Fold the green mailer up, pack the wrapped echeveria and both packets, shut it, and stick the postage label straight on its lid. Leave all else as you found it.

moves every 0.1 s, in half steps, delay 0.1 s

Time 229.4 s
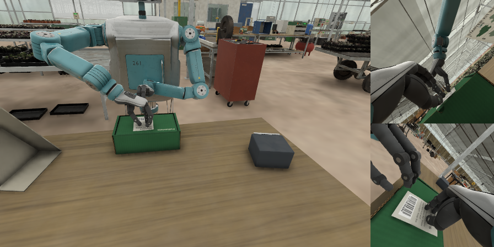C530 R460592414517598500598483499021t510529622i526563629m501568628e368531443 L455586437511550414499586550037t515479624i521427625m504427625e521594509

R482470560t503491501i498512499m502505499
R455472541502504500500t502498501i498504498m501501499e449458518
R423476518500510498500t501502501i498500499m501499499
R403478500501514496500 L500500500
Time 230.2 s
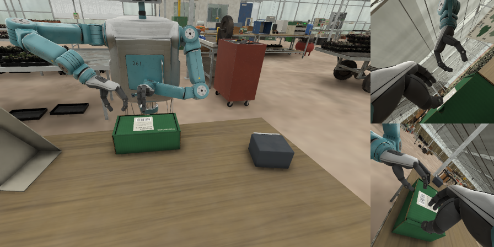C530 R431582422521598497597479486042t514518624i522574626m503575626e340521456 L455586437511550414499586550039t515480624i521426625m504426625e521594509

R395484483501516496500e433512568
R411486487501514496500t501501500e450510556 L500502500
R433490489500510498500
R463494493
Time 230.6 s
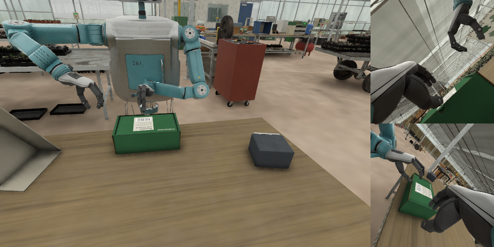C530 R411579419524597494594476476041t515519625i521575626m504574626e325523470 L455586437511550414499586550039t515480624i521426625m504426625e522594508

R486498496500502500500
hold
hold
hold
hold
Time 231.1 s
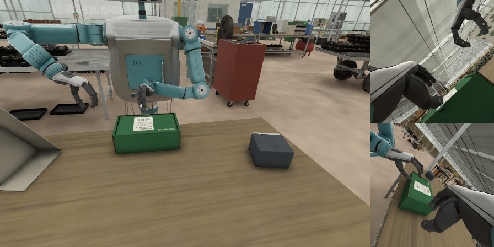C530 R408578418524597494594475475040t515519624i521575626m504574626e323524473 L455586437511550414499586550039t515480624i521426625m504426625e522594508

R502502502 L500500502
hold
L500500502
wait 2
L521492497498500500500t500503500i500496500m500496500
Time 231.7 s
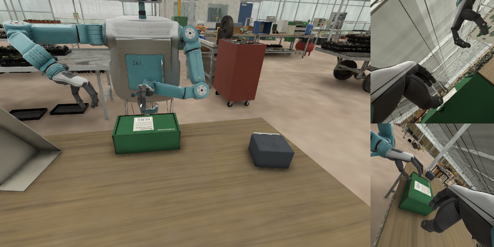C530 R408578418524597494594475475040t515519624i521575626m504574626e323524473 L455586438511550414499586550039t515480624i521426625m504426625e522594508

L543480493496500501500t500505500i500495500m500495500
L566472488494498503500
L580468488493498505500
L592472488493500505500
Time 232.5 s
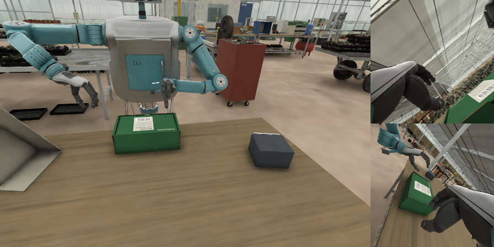C530 R408578418524597494594475475040t515519624i521575626m504574626e323524473 L484578434507544410497590544049t515485624i521421625m504421625e549582513

L606494493494508499500
L592494494496508499500
L571498497498506500500
L540498499
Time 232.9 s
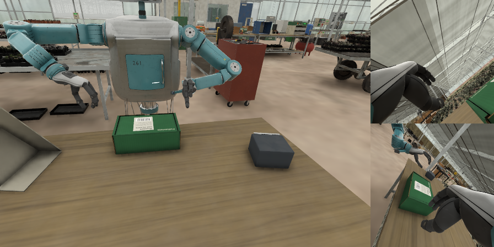C530 R408578418524597494594475475040t515519624i521575626m504574626e323524473 L505576433501541409500591541049t515485624i521421625m504421625e567565524

hold
L500500498500500500500
hold
L500500500
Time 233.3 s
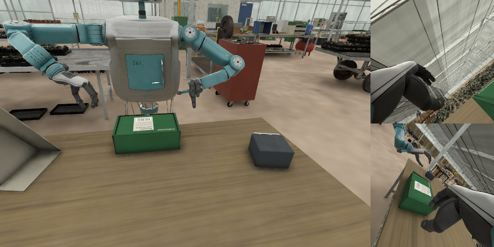C530 R408578418524597494594475475040t515519624i521575626m504574626e323524473 L511576432500541409500591541049t515485624i521421625m504421625e570561526

hold
hold
hold
hold
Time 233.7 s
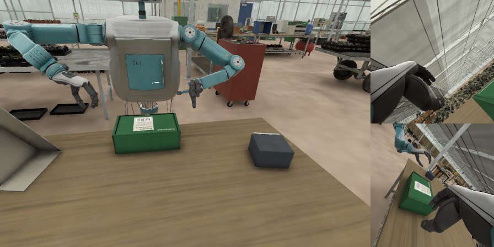C530 R408578418524597494594475475040t515519624i521575626m504574626e323524473 L511576432500541409500591541049t515485624i521421625m504421625e570561526

hold
hold
hold
hold
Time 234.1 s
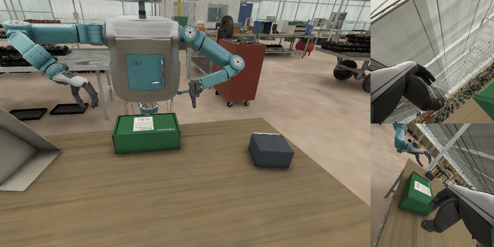C530 R408578418524597494594475475040t515519624i521575626m504574626e323524473 L511576432500541409500591541049t515485624i521421625m504421625e570561526

done
